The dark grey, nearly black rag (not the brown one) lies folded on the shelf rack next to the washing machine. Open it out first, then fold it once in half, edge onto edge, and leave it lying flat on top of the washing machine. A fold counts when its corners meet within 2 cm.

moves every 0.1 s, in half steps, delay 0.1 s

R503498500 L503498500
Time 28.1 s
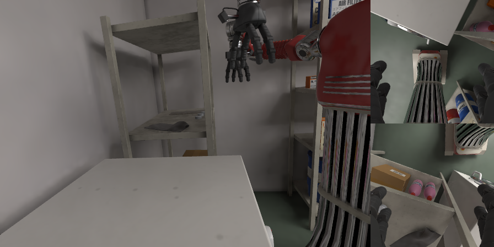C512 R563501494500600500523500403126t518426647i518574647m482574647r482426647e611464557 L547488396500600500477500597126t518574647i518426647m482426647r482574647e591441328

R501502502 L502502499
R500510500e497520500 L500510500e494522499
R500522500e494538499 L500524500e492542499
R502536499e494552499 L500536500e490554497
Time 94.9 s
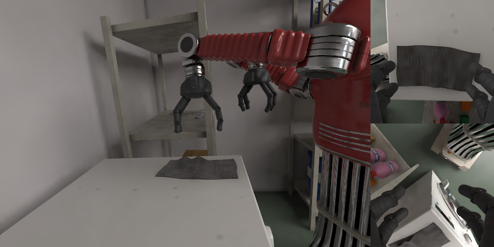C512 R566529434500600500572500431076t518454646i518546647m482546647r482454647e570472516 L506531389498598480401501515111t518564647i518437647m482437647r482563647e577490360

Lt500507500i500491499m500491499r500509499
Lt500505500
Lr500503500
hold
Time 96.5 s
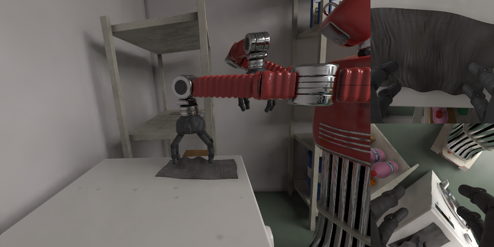C512 R566529434500600500572500431076t518454646i518546647m482546647r482454647e570472516 L500562400501600500401501515095t518558648i518447648m482447648r482553648e574507366

L501514502
Lr500504499
hold
L502502499m500499500r500502499
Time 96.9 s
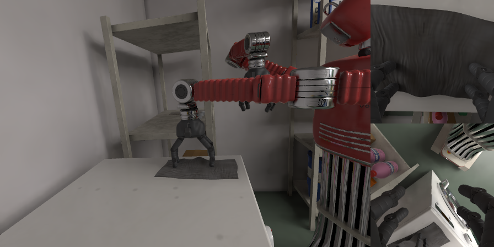C512 R566529434500600500572500431076t518454646i518546647m482546647r482454647e570472516 L500564400500600500401500515106t518561647i518439647m482439646r482560647e574508366

hold
Lr500502500
Lt500500499
hold
Lt500501499i500498500m500498500r500502500
Lt500505500i500494500m500494500r500506500
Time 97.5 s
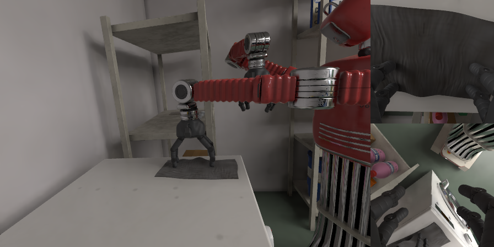C512 R566529434500600500572500431076t518454646i518546647m482546647r482454647e570472516 L500564400500600500401500515106t518561646i518439647m482439646r482562646e574509366

L500500500t500507501i500490500m500490500r500510500
Li500490500m500490500r500510500
Li500493499r500508499
Lt500501500i500499500m500496500
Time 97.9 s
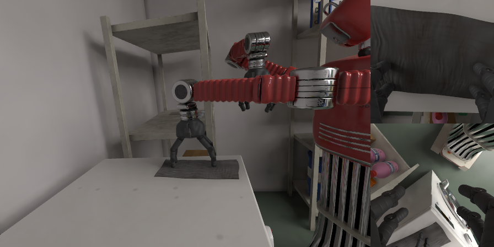C512 R566529434500600500572500431076t518454646i518546647m482546647r482454647e570472516 L500564400500600500401500515122t518568647i518430647m482430647r482569647e574509366

Li500503500m500499500
Lr500502499
Lt500498500i500503501m500501501r500499501
Lt500491502i500511504m500512504r500487504
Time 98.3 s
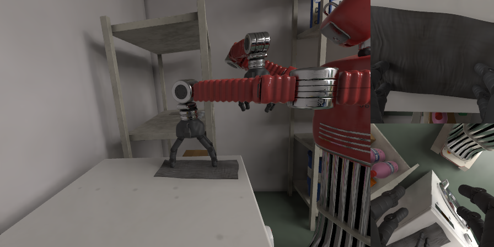C512 R566529434500600500572500431076t518454646i518546647m482546647r482454647e570472516 L499564400500600500401500515122t518569647i518431647m482428647r482572646e574509366

Lt500483503i500522505m500524505r500475505
Lt500478503i500532504m500534505r500465505
L500504500t500483501i500528502m500530503r500470503
Lt500493500i500514500m500516501r500484501
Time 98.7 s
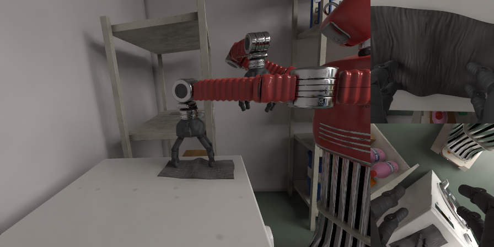C512 R566529434500600500572500431076t518454646i518546647m482546647r482454647e570472516 L500563400500600500401500515092t518554649i518446651m482443651r482556650e574508367

Lt500502499i500499499m500503499r500497499
Li500492498m500496498r500504498
Lt500503498i500492497m500495497r500504497
Lt500508498i500485496m500488496r500513497
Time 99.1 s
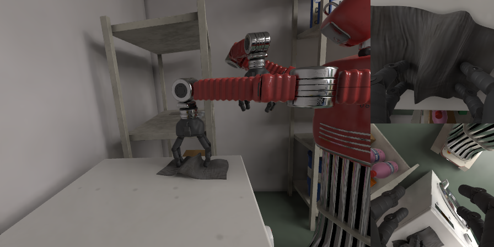C512 R566529434500600500572500431076t518454646i518546647m482546647r482454647e570472516 L499563400501600501401501515076t518549649i518457650m482454650r482545650e574508367

Lt500511498i500481496m500483496r500519496
Lt500513499i500477496m500479496r500524496
Rt500498500i500503500m500503500r500498500 L502500499t500514500i500485499m500479496r500524496
Rt500494500i500506500m500506500r500494500 L505486496t500512499m500483496r500520496
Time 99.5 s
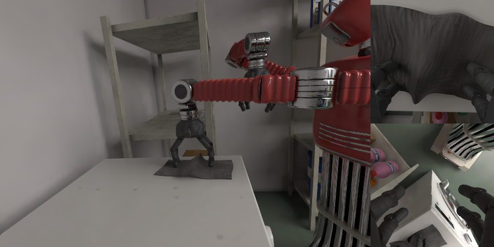C512 R566529434500600500572500431076t518454646i518546647m482546647r482454647e570472516 L499564400500600500401500515105t518559647i518438646m482438646r482561646e574509367

Rt500491500i500509500m500510500r500491500 L508470494t500498499i500508501m500503500r500498500
Rt500489500i500511500m500511500r500489500 L510454490497500500500t500496499i500506501m500509502r500490502
Rt500489500i500512500m500512500r500488500 L514444485496500501500t500499500i500501500m500507503r500491503
Rt500488500i500512500m500512500r500488500 L516436481491500502500t500506500i500493500m500499502r500500502
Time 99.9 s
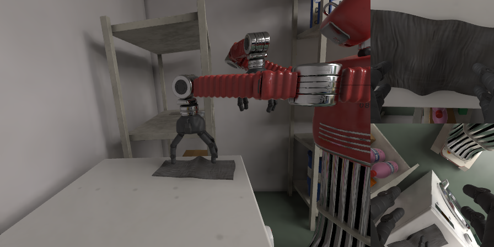C512 R566529434500600500572500431093t518445647i518554647m482554647r482446647e570472516 L500559399500600499401501515112t518564646i518437647m482431645r482570645e574506364

Rt500489500i500512499m500512499r500488499 L518432474488500501500t500509500i500490500m500493501r500506501
Rt500491500i500511499m500511499r500489499 L520432473486500501500t500507500
Rt500492500i500509500m500508500r500491500 L520430470484500502500r500503500
Ri500505500m500505500r500495500 L520432470484500502500
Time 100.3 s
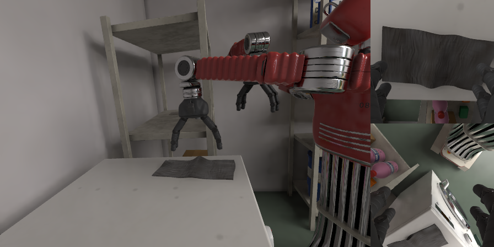C512 R566529434500600500572500431122t518431647i518569647m482569647r482431647e570472516 L503546394499600491401500515126t518573646i518427646m482427646r482573646e575498358

L519438471487500502500
L515448476488500501500
L511460482491500502500
L507476490
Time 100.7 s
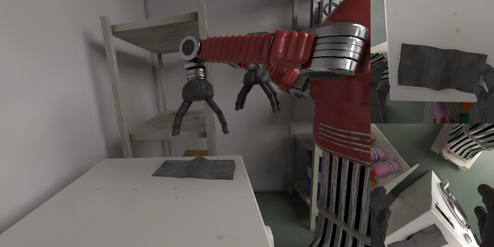C512 R566529434500600500572500431126t518426647i518574647m482574647r482426647e570472516 L507533388497598482401500515126t518574646i518426646m482426646r482574646e576490355

hold
hold
hold
hold
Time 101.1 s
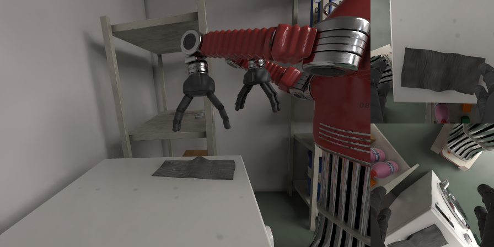C512 R566529434500600500572500431126t518426647i518574647m482574647r482426647e570472516 L507531386497598480401500515126t518574646i518426646m482426647r482574646e577488354

hold
L501498502
hold
hold
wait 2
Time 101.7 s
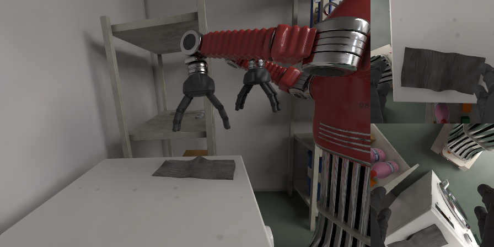C512 R566529434500600500572500431126t518426647i518574647m482574647r482426647e570472516 L507531387497598480401500515126t518574646i518426646m482426647r482574646e577488355

hold
hold
hold
hold
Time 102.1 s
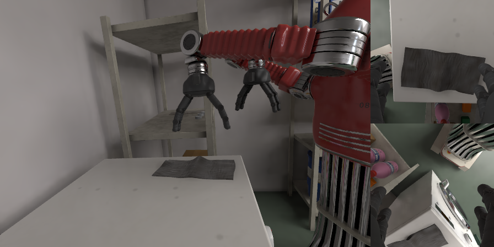C512 R566529434500600500572500431126t518426647i518574647m482574647r482426647e570472516 L507531387497598480401500515126t518574646i518426646m482426647r482574646e577488355

hold
hold
hold
hold
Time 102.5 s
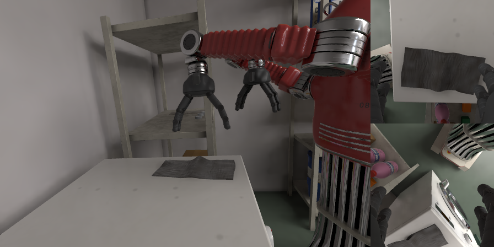C512 R566529434500600500572500431126t518426647i518574647m482574647r482426647e570472516 L507531386497598480401500515126t518574646i518426646m482426647r482574646e577488355

done
